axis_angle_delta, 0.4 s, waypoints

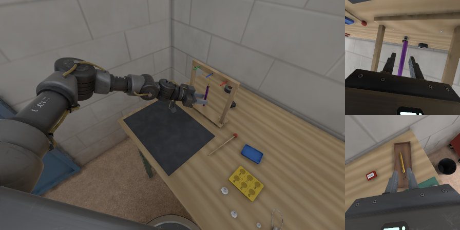R 178 -897 168, 35 -47 -81, -80 -60 0, 24. L 674 -23 111, 38 -82 -43, 91 42 0, 36. Camera 127 15 597, 64 13 -75, 20 -98 0

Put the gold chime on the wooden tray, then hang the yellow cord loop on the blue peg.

right position: 0.0 0.0 0.0
left position: -1.9 2.9 0.3
